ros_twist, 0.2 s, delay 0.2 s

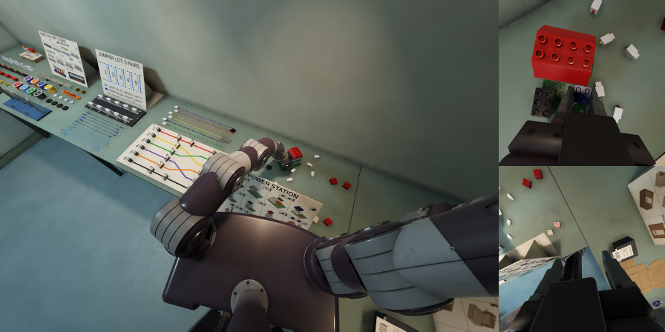R 191 -429 405, 0 -1 -100, -50 -87 0, 74. L 566 -97 32, 24 -38 -89, -84 -54 0, 30. Base. Head 12 60. Camera 6 12 925, 49 10 -87, 21 -98 0

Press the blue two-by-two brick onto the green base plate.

right_twist: {linear: {x: 0.000, y: 0.000, z: 0.000}, angular: {x: 0.00, y: 0.00, z: 0.00}}
right_gripper: {position: 0.074}
left_twist: {linear: {x: 0.000, y: 0.000, z: -0.020}, angular: {x: 0.00, y: 0.00, z: 0.00}}
left_gripper: {position: 0.000}
cmd_vel: {linear: {x: 0.000, y: 0.000}, angular: {z: 0.00}}
head: {pan: 0.00, tilt: 0.00}
